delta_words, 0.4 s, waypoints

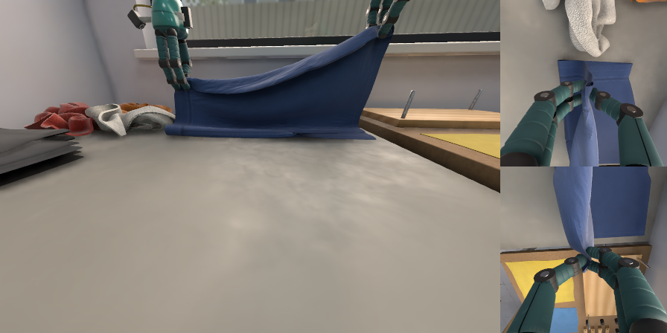R 262 -101 413, 0 100 1, 11 -1 99, 0, tips 0 -3 145, 12 11 146, -12 11 146. L -160 -6 439, 0 100 5, 10 -5 99, 1, tips 0 14 145, 12 -5 147, -12 -5 146. Base. Head -9 26. Camera 910, 0 44 90, 100 0 0

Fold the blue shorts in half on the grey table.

R right 6 down 33 away 55 tipaway 1t500529479i500476488m500476488 L right 2 down 14 away 19 tipaway 1 close 1t500469482i500525485m500525486 B500500500 E500500
